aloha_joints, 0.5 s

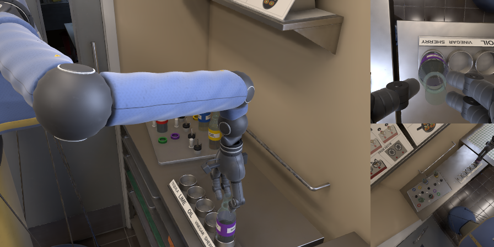R joints 112 79 -126 109 -73 0 29, 594 -612 193, 2 3 -100, 1 100 3, 34, tips 0 -28 176, 15 27 178, -15 29 178. Torso joints 902. Base. Camera 197 -1327 919, 30 81 -50, 94 -35 0
[1.956, 1.377, -2.205, 1.904, -1.276, -0.008, 0.507, 0.22, 0.000, -0.028, 0.176, 0.015, 0.027, 0.178, -0.015, 0.029, 0.178, 0.902, 0.000, 0.000, 0.000]

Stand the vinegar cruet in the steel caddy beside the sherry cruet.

[1.981, 1.383, -2.178, 1.922, -1.323, 0.006, 0.521, 0.25, 0.000, -0.031, 0.177, 0.015, 0.030, 0.177, -0.015, 0.029, 0.178, 0.902, 0.000, 0.000, 0.000]
